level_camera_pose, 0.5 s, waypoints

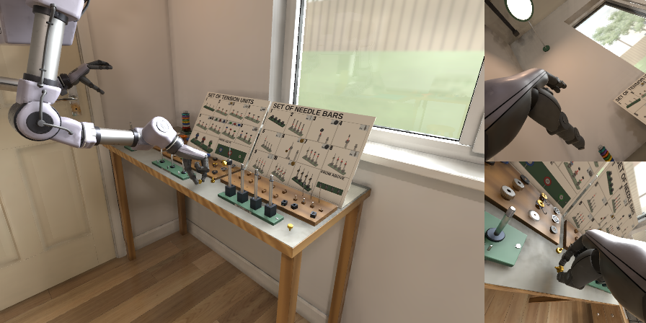R -143 407 889, 20 96 -18, 88 -10 46, 3, tips 14 33 124, 21 58 125, 5 44 68, -12 41 61, -27 39 55. L -605 104 1277, 73 37 57, -38 92 -11, 96, tips 15 12 123, 26 -105 124, 5 -106 125, -16 -106 122, -40 -102 103. Base. Camera 434, 0 35 94, 100 -1 0
R464602472520596482588490546003t500500500i500500500m500500500r500500500l500500500 L349526569573537557462592489096t500500500i500500500m500500500r500500500l500500500 B500500500

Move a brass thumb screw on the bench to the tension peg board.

R464602473520597483588490546000t501504499i500497499 B501500499
